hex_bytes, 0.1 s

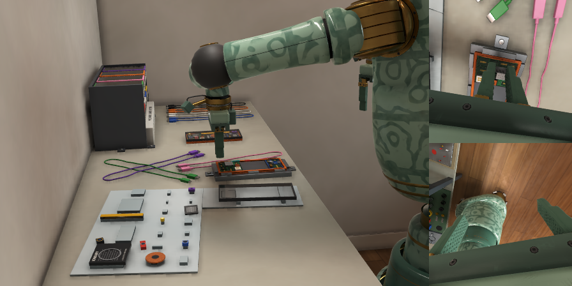R 474 395 1565, 1 100 -1, 76 0 65, 110. L -1 462 1347, 0 100 0, -8 0 100, 17. Base. Camera 1285, -1 31 95, 100 3 0

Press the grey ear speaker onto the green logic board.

8008008008008008000007FB8178247E67FF7F0E5F800800800
